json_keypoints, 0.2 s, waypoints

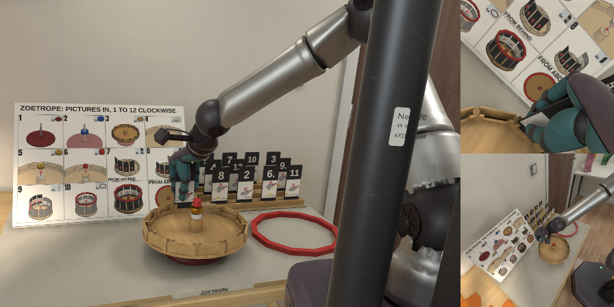R 513 358 104, 3 -1 -100, 88 47 2, 0, tips 15 39 124, 21 55 126, 4 53 125, -12 50 122, -27 51 109. Base. Camera -407 314 460, 96 -7 -26, -5 -100 8
{"arm": {"points": [510.3, 359.1, 223.9, 504.4, 353.3, 103.7, 522.3, 362.9, 104.1], "thumb": [14.9, 38.5, 124.1], "index": [20.8, 55.0, 125.7], "middle": [3.9, 52.8, 124.5], "ring": [-12.1, 49.6, 121.5], "little": [-27.4, 50.5, 109.4]}, "base": [0.0, 0.0, 0.000]}

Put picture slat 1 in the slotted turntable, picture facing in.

{"arm": {"points": [509.5, 360.6, 223.8, 504.1, 355.3, 103.6, 521.6, 365.0, 104.0], "thumb": [14.2, 44.6, 122.1], "index": [20.3, 50.2, 123.7], "middle": [4.0, 52.0, 124.2], "ring": [-12.4, 49.2, 121.6], "little": [-28.0, 51.5, 109.3]}, "base": [0.6, 0.6, 0.000]}
